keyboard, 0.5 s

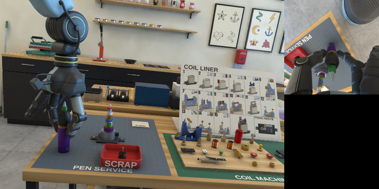R -197 259 607, 0 100 0, -85 0 53, 30, tips 0 -28 176, 30 123 158, 0 25 179, -30 120 161. Base. Camera 334, 2 22 97, 99 -11 0

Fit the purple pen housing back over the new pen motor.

> r12 x19 thumb 0 25 -12 index 0 -13 10 middle 0 -41 -22 ring 0 -13 12
